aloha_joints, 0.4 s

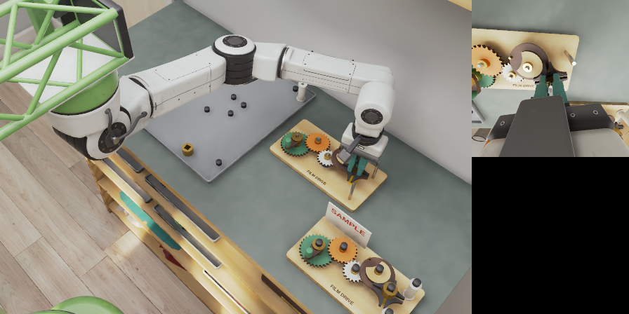R joints -4 77 85 70 -77 -90 -79, 807 -320 896, 0 0 -100, 24 -97 0, 13. Torso joints 407. Base. Camera 87 -632 1916, 42 43 -80, 70 -71 -2
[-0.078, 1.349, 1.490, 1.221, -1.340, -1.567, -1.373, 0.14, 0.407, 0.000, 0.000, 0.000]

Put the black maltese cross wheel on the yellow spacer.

[-0.077, 1.338, 1.493, 1.215, -1.331, -1.559, -1.370, 0.00, 0.407, 0.000, 0.000, 0.000]
